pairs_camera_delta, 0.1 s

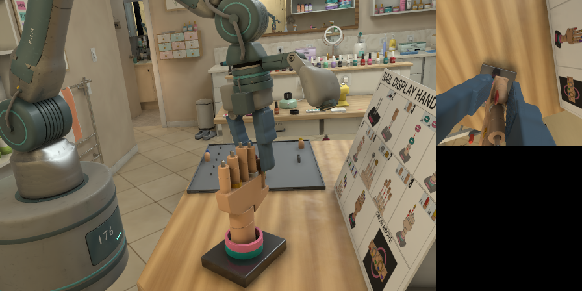R 85 31 639, 18 95 24, 73 4 -68, 25. Camera 1291, -10 -94 -33

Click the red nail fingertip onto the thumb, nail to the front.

position x=+1 y=-2 z=-2 grip=+7
